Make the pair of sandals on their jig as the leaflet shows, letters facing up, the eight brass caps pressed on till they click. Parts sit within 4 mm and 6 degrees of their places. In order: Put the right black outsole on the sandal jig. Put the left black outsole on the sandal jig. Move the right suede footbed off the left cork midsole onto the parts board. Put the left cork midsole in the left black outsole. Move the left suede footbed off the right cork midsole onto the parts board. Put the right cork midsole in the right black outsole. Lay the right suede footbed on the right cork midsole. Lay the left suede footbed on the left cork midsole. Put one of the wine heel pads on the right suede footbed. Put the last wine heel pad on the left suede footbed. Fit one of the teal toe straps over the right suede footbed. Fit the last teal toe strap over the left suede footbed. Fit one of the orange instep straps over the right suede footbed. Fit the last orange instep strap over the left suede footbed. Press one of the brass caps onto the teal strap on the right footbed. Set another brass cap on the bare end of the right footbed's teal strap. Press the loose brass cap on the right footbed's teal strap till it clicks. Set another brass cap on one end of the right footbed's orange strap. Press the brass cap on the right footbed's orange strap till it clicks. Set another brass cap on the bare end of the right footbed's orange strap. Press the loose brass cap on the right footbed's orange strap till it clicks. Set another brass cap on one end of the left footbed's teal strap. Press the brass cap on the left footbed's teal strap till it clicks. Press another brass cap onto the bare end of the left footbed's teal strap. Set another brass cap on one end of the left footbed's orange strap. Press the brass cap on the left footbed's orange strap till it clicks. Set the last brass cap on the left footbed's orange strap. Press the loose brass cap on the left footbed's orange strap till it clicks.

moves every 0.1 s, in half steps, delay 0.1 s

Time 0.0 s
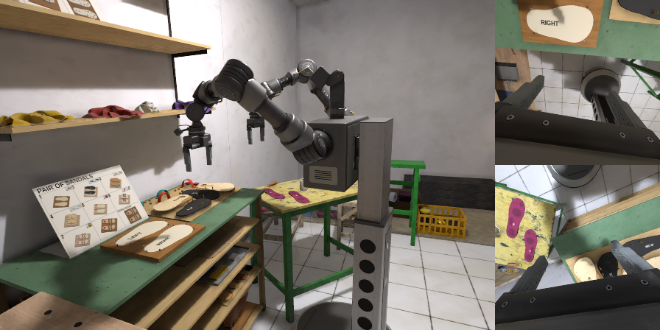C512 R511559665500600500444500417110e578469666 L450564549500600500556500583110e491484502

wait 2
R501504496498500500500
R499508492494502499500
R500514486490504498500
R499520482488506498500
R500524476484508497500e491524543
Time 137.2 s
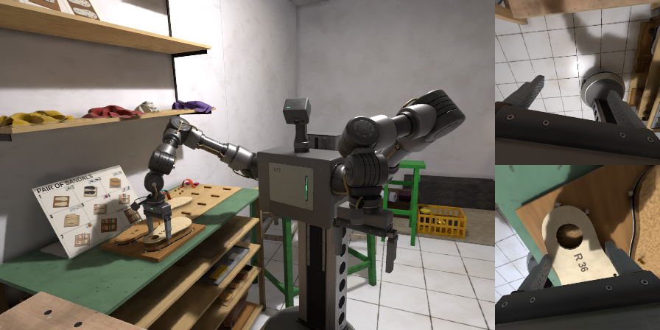C512 R408627533499600499417500556092e422530589 L562594414500600500428500569110e616514446

R500512500
hold
hold
hold
hold
R500508502
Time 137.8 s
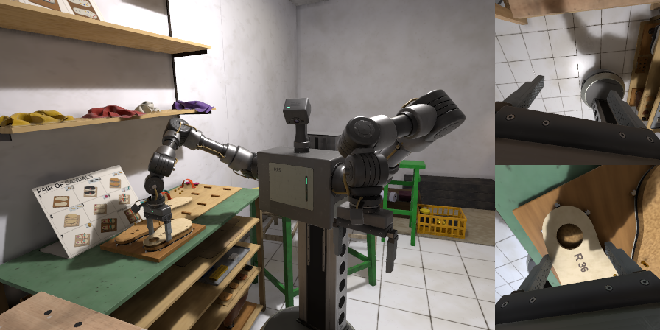C512 R408628533499600499417500556091e421531589 L562594414500600500428500569110e616514446

R500514502502500500512
R500514500
hold
hold
R498500500
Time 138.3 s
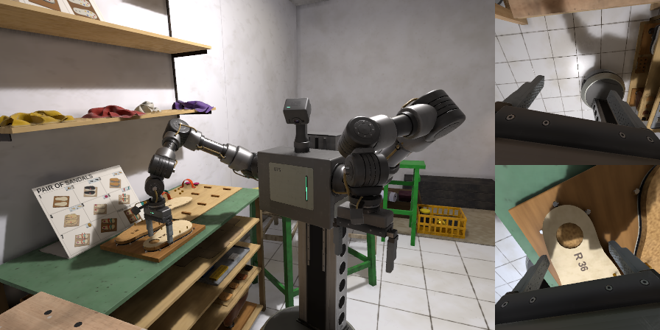C512 R408631533499600500417500556103e421532588 L562594414500600500428500569110e616514446

R500486500
R500472502
R502458500
R502454500e508480512
R500466500
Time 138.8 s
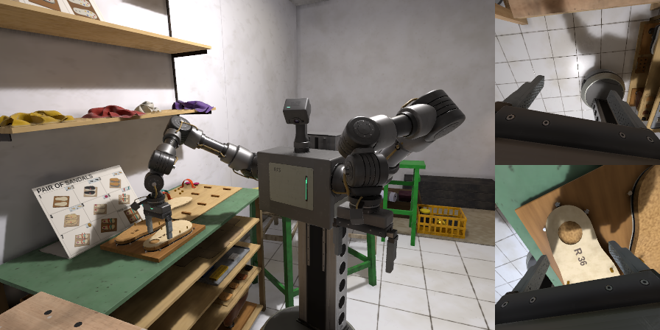C512 R408623533499600500417499556103e423529589 L562594414500600500428500569110e616514446

hold
hold
hold
R500500500
R499498504500504500504
R495498528500524500500
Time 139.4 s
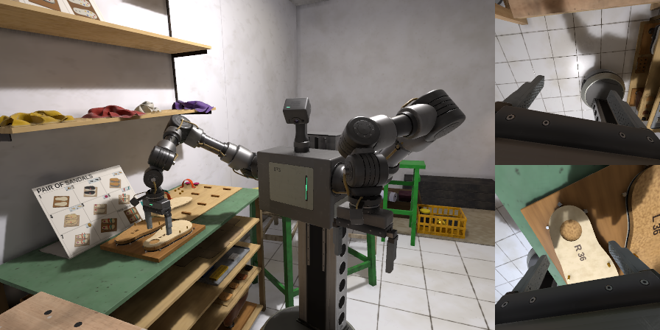C512 R408622534499600500419499558103e423528590 L562594414500600500428500569110e616514446

R490496559498548500500
R484494591498572500500
R481490610500586500500
R480490618500594500500
R480490618500596500500
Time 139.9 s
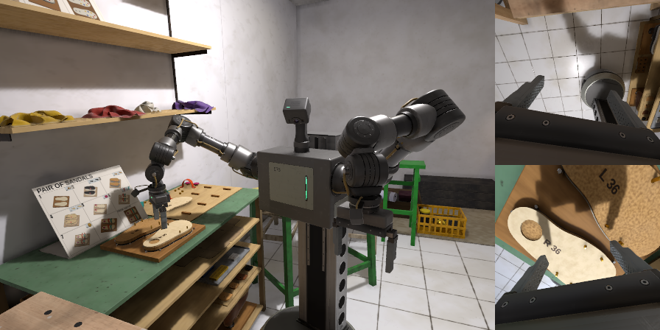C512 R404620558499600500472500596107e421530611 L562594414500600500428500569110e616514446

R479490620500598500500e516506608
R479490622500600500500e527494600
R481492623500600500500e535490593
R481494623500598500500e538492588
R479496620502598498500e539494580
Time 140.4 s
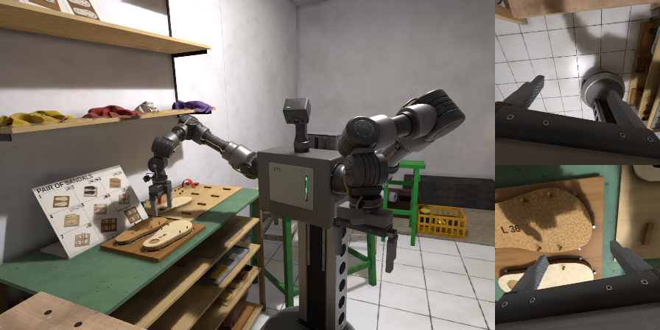C512 R399618584499600500546501589107e427530637 L562594414500600500428500569110e616514446

R479498622502600498500e542494574
R477498624500600500500e540500572
R477498624500600500500e543498566
R479498624500600500500e543498558
R479500624502600500500e540496548
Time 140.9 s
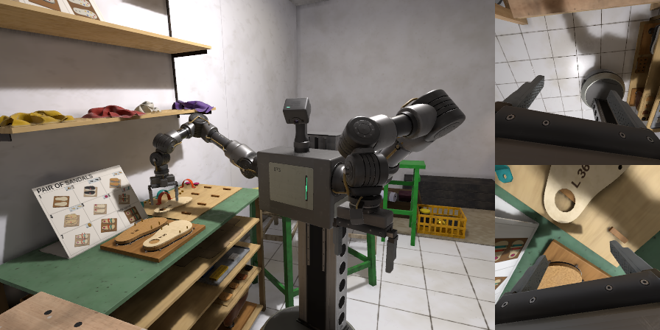C512 R394618614500600499597500525107e437530655 L562594414500600500428500569110e616514446

R480504618502596500500e533506546
R479512608502588500500
R484530578500558500500
R490540547502526500500
R497532520502506500500
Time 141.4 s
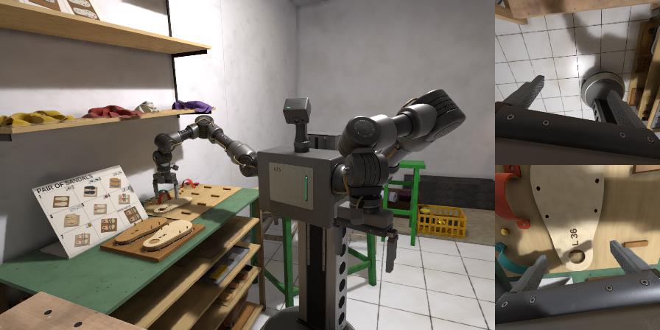C512 R390624636500600500594500466107e442535664 L562594414500600500428500569110e616514446

hold
hold
hold
R500500500
R498508500
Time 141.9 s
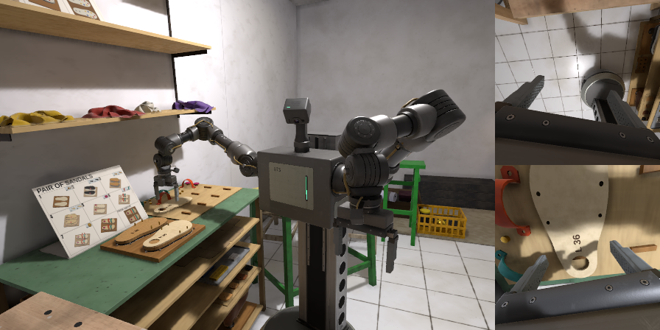C512 R390625637500600500594500466107e441536664 L562594414500600500428500569110e616514446

R498518500
R500530500
R500536500
R500536500
R500532500
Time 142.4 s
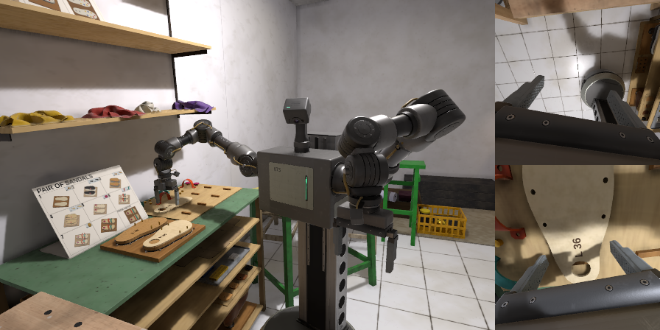C512 R389633637500600500594500466107e440541665 L562594414500600500428500569110e616514446

R500522500
hold
hold
hold
R500500500500500500460
R500500500500500500460
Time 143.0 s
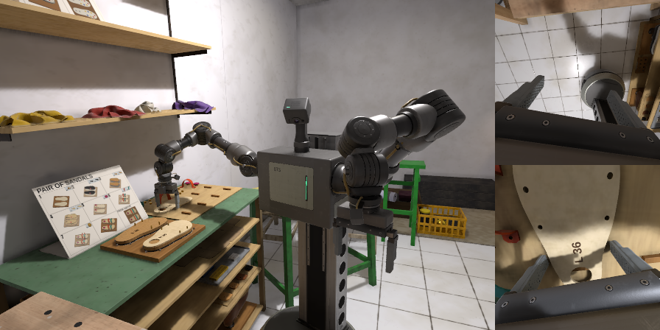C512 R389635636500600500594500466107e439542666 L562594414500600500428500569110e616514446

R500500500500500500460
R500500500500500500460
R500500500500500500490
R500500500500500500490
R500500500500500500490
R500500500500500500490
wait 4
R500492500
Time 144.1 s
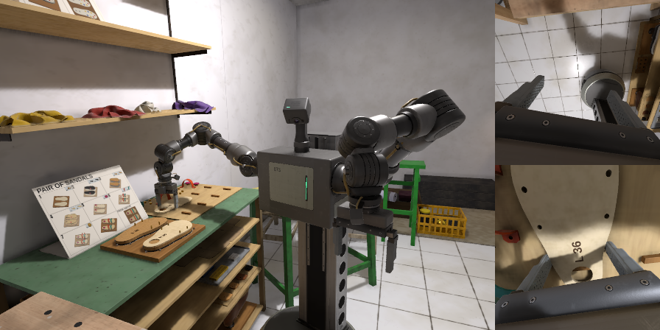C512 R389635636500600500594500466093e439542665 L562594414500600500428500569110e616514446

R502482500
R502468500
R502462500
R500470500
hold
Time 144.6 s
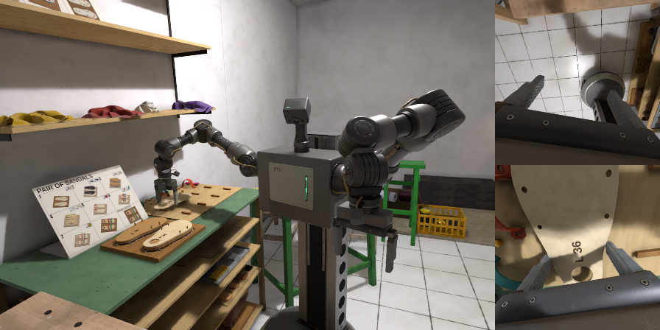C512 R390628637500600500594500466093e441539665 L562594414500600500428500569110e616514446

hold
hold
hold
hold
R502498498
hold
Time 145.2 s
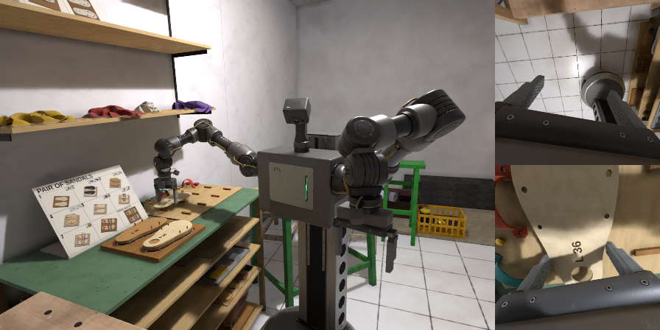C512 R390628636500600500594500466093e441538665 L562594414500600500428500569110e616514446

hold
hold
R502470498
R503444492e516460489
R510434463e515440470
R520448428e503446460
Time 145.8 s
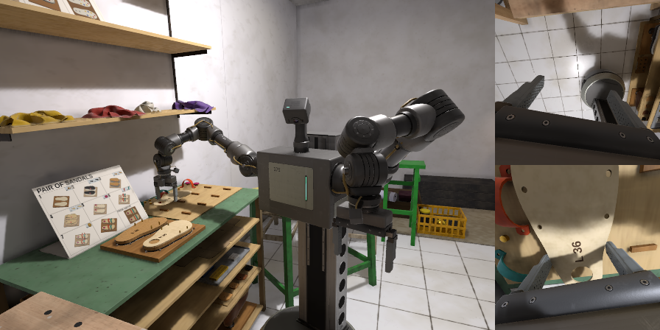C512 R390622635500600500594500466093e443532663 L562594414500600500428500569110e616514446

R522470396e485464455
R519488377e470480448
R510500372498502500500e461484432
R502502368e455486419
R492500369e453490409
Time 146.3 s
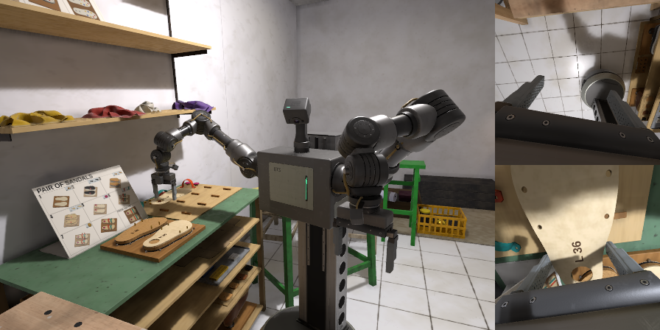C512 R394616609500600501594501465093e436525647 L562594414500600500428500569110e616514446

R482498367e453490396
R470498371
R461500372498502500500
R453502374
R446504379
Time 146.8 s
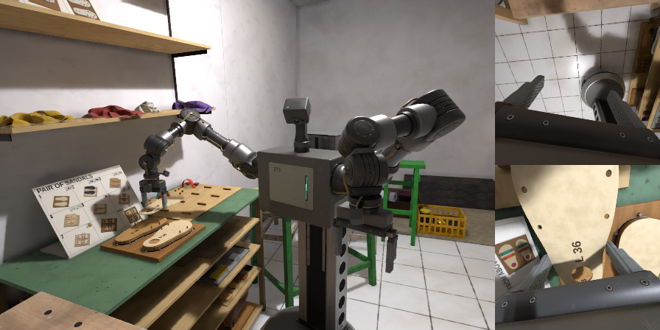C512 R388616577500600500593500464093e426523619 L562594414500600500428500569110e616514446

R442514389500500500500
R444526403
R455536429
R469540456
R483528481
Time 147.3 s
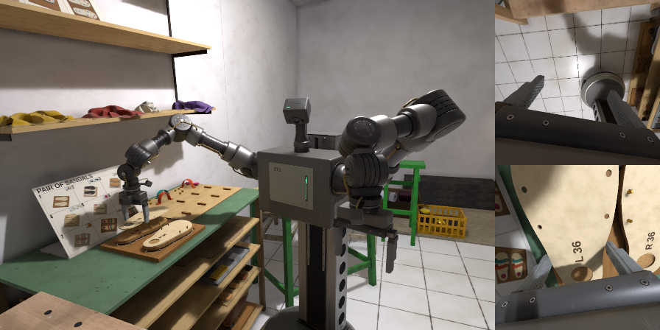C512 R376623553501600501593499464093e421530594 L562594414500600500428500569110e616514446

hold
hold
hold
hold
hold
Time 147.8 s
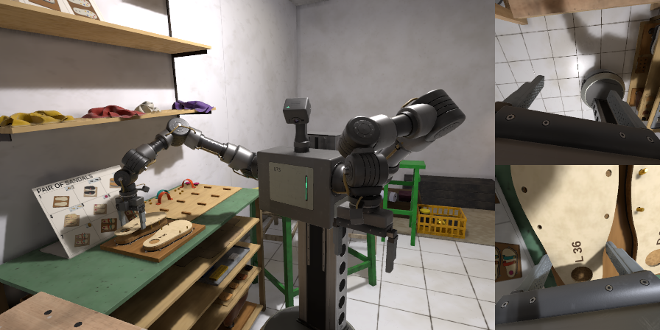C512 R375625552500600500593500464093e421532593 L562594414500600500428500569110e616514446

hold
R498498502
hold
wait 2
R502504500
R502510500
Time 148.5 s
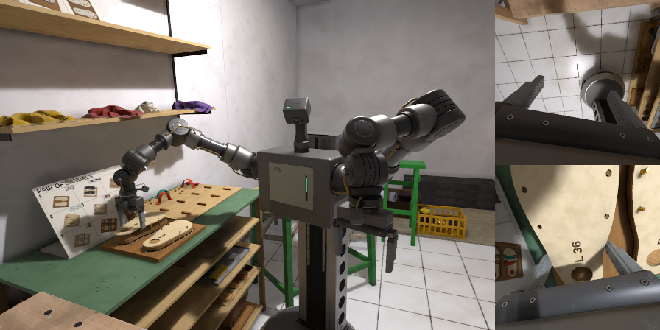C512 R375625552500600500593500464093e421532593 L562594414500600500428500569110e616514446

R502514500
R500512500
R500512500
R500510500
R500508502
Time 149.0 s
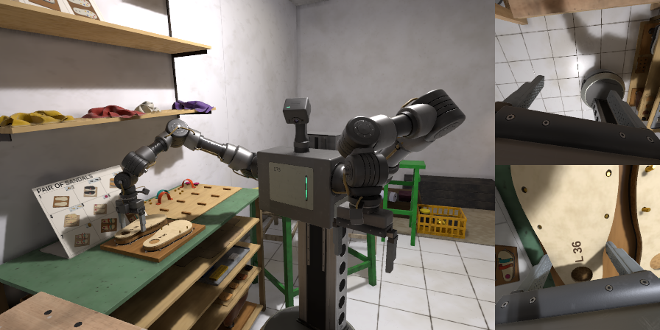C512 R375628552500600500593500464093e420533593 L562594414500600500428500569110e616514446

hold
hold
hold
R500506500498500498500
R500512500498500498512
R500512500
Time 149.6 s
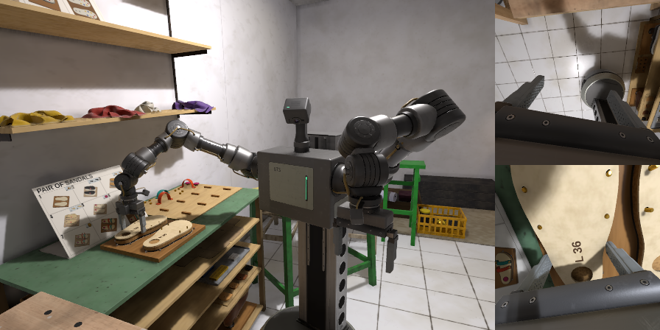C512 R375630552501600499593498464093e419535593 L562594414500600500428500569110e616514446

hold
hold
R502498500
R502488500
R500474500
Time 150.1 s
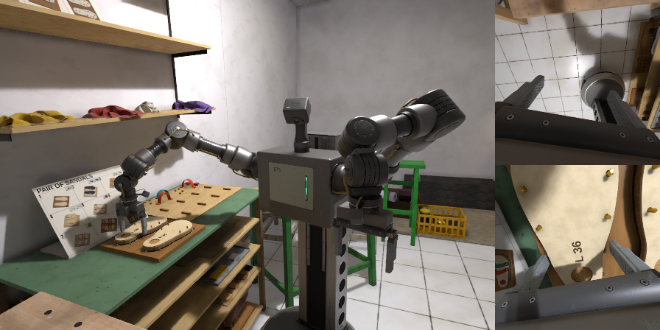C512 R375630552502600499593498464105e419535593 L562594414500600500428500569110e616514446

R500458500
R500452500
R502466500
R500484500
hold
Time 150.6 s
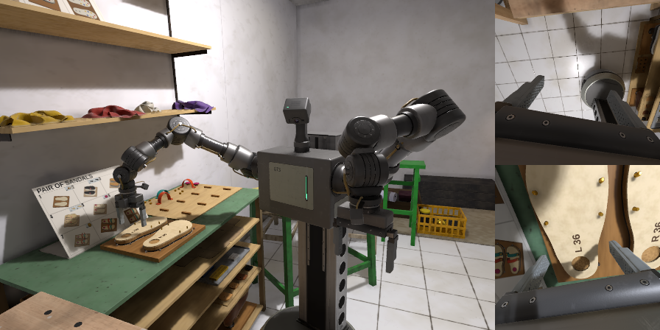C512 R375621552501600499593499464105e421530593 L562594414500600500428500569110e616514446

hold
hold
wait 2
R502500498
hold
hold
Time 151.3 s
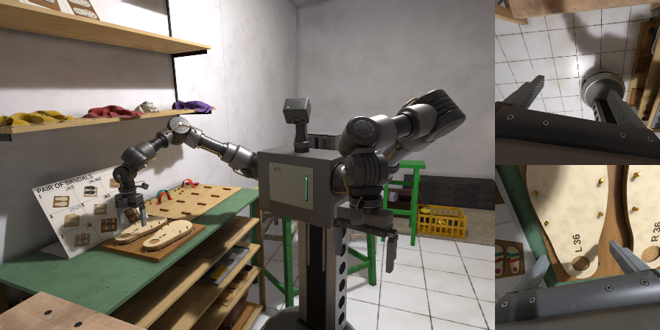C512 R375622552501600499593498464105e421530593 L562594414500600500428500569110e616514446

hold
R505498529502500500460
R512496561502498500460
R518494596502496500460
R521492613502494500460e508488605
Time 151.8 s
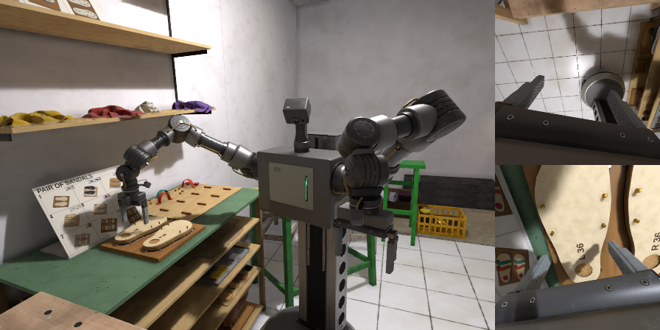C512 R377621562501600501594499465087e422528602 L562594414500600500428500569110e616514446

R525490626502494500469e515490614
R524490630504494501500
R526490632504494499500
R526490634504494499500
R526492634504494499500
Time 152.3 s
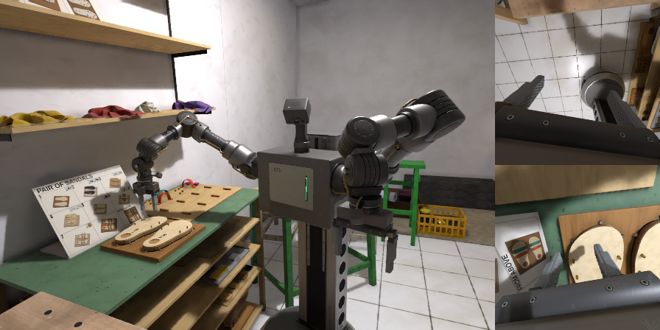C512 R384618597501600503596500470056e427526630 L562594414500600500428500569110e616514446

R526494634504494499500
R526496632504494499500
R526498634506494501500
R526498634506494501500
R525498636506494499500e553502570
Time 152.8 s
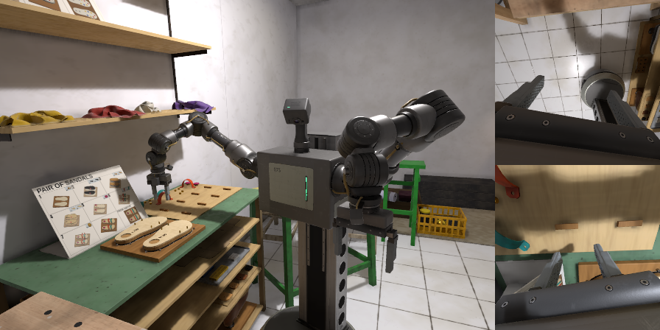C512 R389618626500600505597501475056e438529655 L562594414500600500428500569110e616514446

R525498636504494499500e555496560
R525498636504494499500e556490550
R525498636504494499500
R525498636506494499500
R525496636506494501500
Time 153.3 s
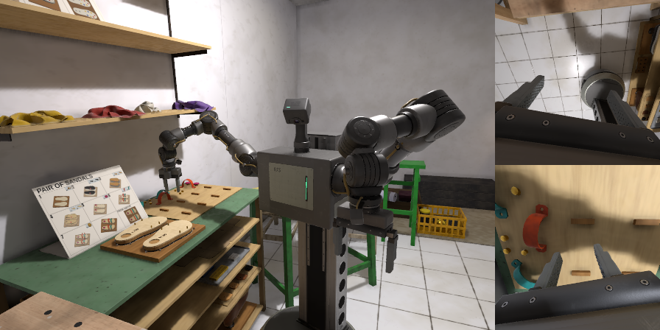C512 R396618661501600508598500481056e451528667 L562594414500600500428500569110e616514446

R525496636506496501500
R525496638504496501500
R525498636504494499500
R524498634504494499500
R525498636506494499500
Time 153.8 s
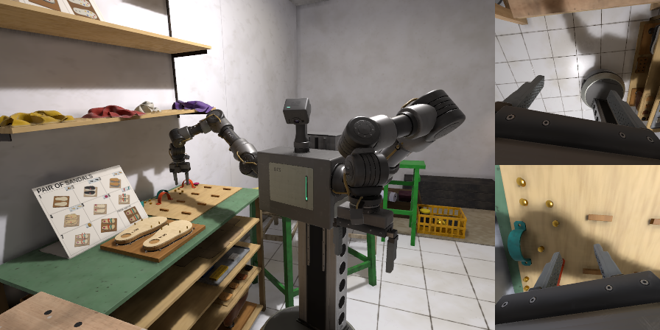C512 R402618695502599511599500486056e459528673 L562594414500600500428500569110e616514446

R526498634506494501500
R526498632506494501500
R526498634504494501500
R524500632504494499500
R521508625504494499500
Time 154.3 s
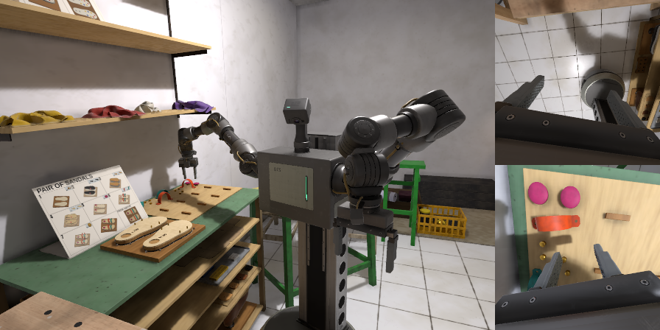C512 R408618724501599513600500491056e457534676 L562594414500600500428500569110e616514446

R519518611
R515534580504498501500
R507544544
R501532516
R499512506502500500500
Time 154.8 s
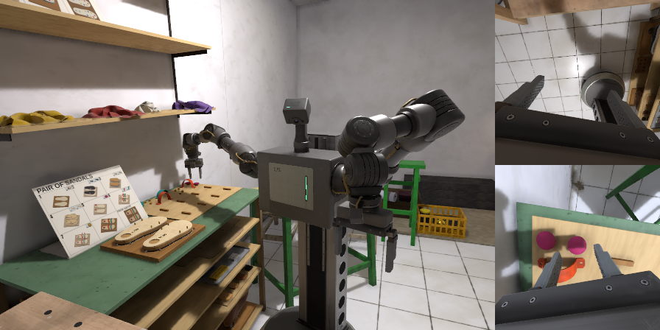C512 R410626741501599515600500493056e452547679 L562594414500600500428500569110e616514446

hold
hold
hold
R500512500
R500522500
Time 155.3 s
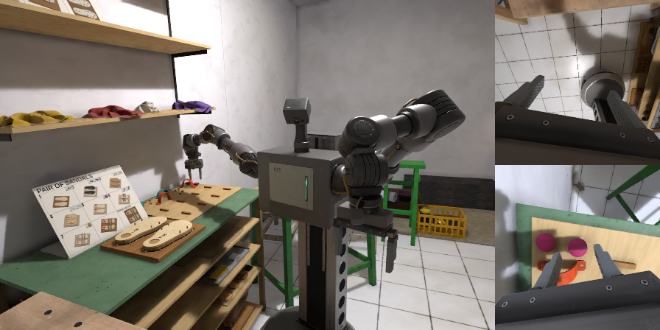C512 R410626741501599516600500493056e452547679 L562594414500600500428500569110e616514446

R502532502
R501532504
R499530504
R499522504
R502512502
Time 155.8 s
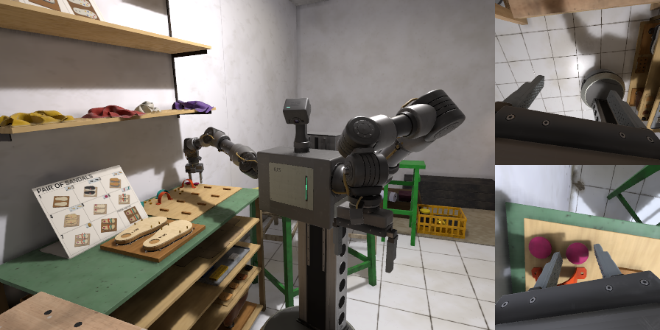C512 R410633742501599515600500493056e452552681 L562594414500600500428500569110e616514446

R502504500
hold
R500498500500500500460
R500500500500500500460
R500500500500500500460
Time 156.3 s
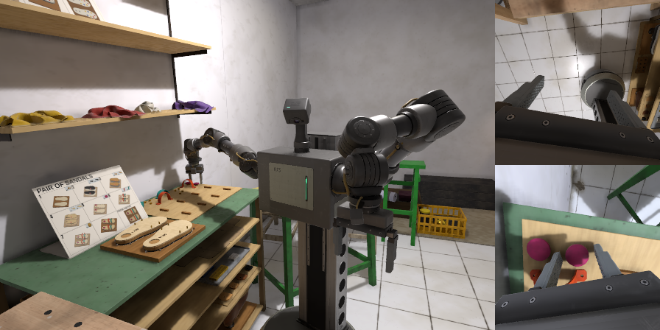C512 R410634742501599516600500493040e452552681 L562594414500600500428500569110e616514446

R500500500500500500460
R500500500500500500490
R500500500500500500490
R500500500500500500490
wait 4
R500470498
R501438494
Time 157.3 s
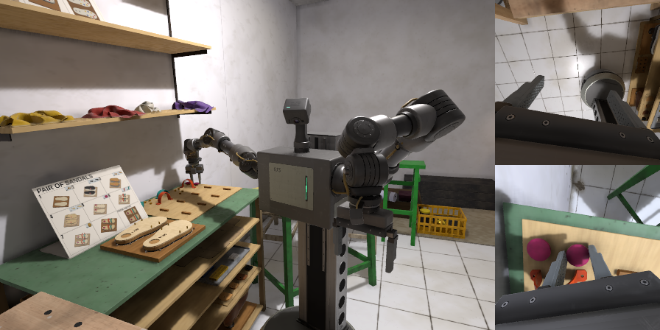C512 R410631742501599516600500493038e452551680 L562594414500600500428500569110e616514446

R501416470500496500500
R499420437498492500500
R497444400498486498500
R495476375498482498500
R495496363496480497500
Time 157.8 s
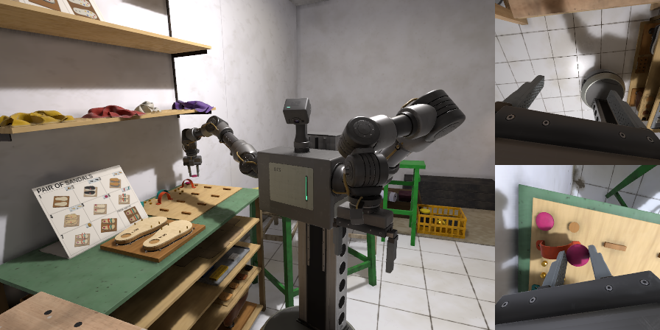C512 R410617725501599516600499501038e460532676 L562594414500600500428500569110e616514446

R496500361496480497500
R496500361496482497500
R494500361496482497500
R496502361496480497500
R496502361496480497500e497478481
